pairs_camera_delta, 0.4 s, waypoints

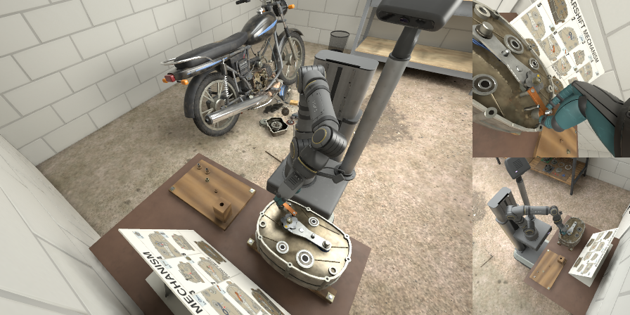R 131 127 645, -10 56 82, -76 49 -42, 6, tips 13 25 104, 13 50 106, 6 38 53. Base. Camera 695, -6 -68 -73

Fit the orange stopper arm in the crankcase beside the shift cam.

position x=+0 y=+1 z=+2 rotation rx=+0.0 ry=-0.4 rz=-0.3 thumb thumb_x=+0 thumb_y=-1 thumb_z=+0 index index_x=+0 index_y=+1 index_z=+0 middle middle_x=+0 middle_y=-1 middle_z=+1 | base forward=+0 left=+0 turn_left=+0.0
